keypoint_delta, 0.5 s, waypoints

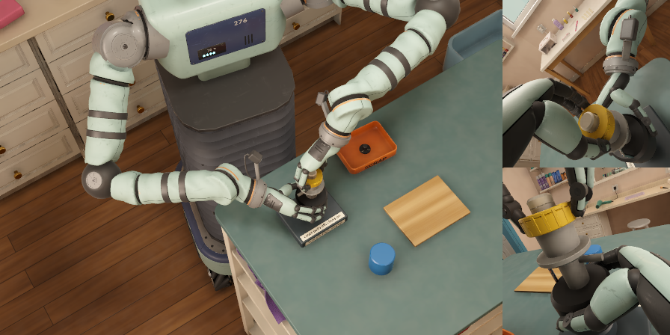R 35 1471 829, 79 43 45, 49 0 -87, 63, tips 13 2 104, 17 77 105, 3 78 105. L 34 1375 824, 1 100 1, 72 -1 70, 39, tips 13 -13 105, 18 -66 105, 3 -63 105. Camera 1565, -6 85 53, 100 7 0

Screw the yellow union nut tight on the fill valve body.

R500500495507499489493500514t505552484i499464494m501479497 L498500499498500443498499550t500491499i500504500m500502500
